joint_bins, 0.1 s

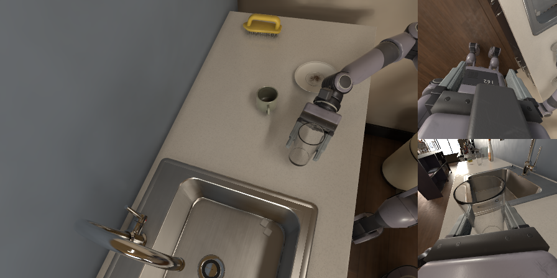R joints 88 114 -87 121 148 -29 117, 407 -404 1022, 81 52 -26, 55 -83 5, 66. L joints 164 -14 -141 48 1 111 -139, 342 -4 1256, 0 0 -100, 0 -100 0, 94. Torso joints 291. Camera 680 -204 1651, -8 -49 -87, -90 40 -14

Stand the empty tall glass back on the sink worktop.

144 142 110 133 126 119 119 153 130 130 128 137 128 122 128 255 133
